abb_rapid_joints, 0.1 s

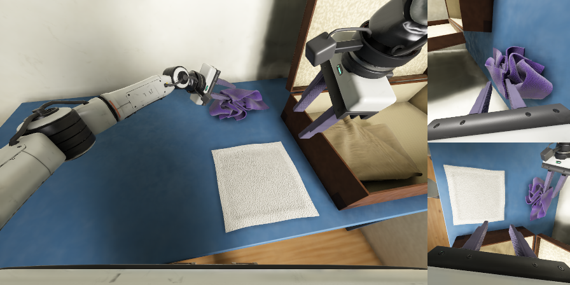R joints 105 54 -82 124 -88 96 -20, 423 -208 211, 29 0 -96, 96 0 29, 60. L joints 72 11 -78 51 -87 30 -116, 723 -62 83, 52 -67 -53, -33 42 -85, 38. Torso joints 315. Base. Head 0 52. Camera 146 0 477, 62 0 -78, 0 -100 0
T_ROB_R: MoveAbsJ [104.6,54.4,-81.6,124.0,-87.6,95.9,-20.2], vmax, fine, tool0;
T_ROB_R: g_MoveTo 60.1;
T_ROB_L: MoveAbsJ [72.3,11.4,-77.8,51.4,-86.6,30.4,-116.4], vmax, fine, tool0;
T_ROB_L: g_MoveTo 38.4;
Set_torso [314.8];
Set_base [0.0,0.0,0.0];
Set_head [0.0,51.6];

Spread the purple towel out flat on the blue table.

T_ROB_L: MoveAbsJ [72.3,9.9,-77.4,49.1,-86.0,30.5,-117.8], vmax, fine, tool0;
Set_base [0.3,0.0,0.0];
